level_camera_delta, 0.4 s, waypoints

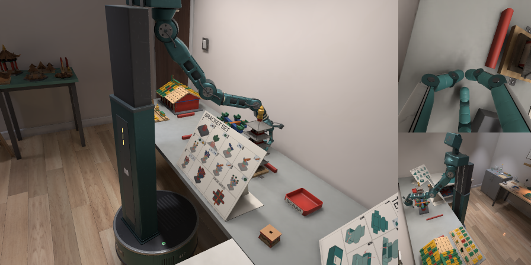R 386 692 1211, 2 90 -44, -94 -14 -32, 18, tips 0 -10 152, 9 5 153, -27 16 152. Base. Camera 729, 2 45 89, 100 -5 0

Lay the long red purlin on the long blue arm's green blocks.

R500500544500500500501t500499500i500501500m500500500 B500500500
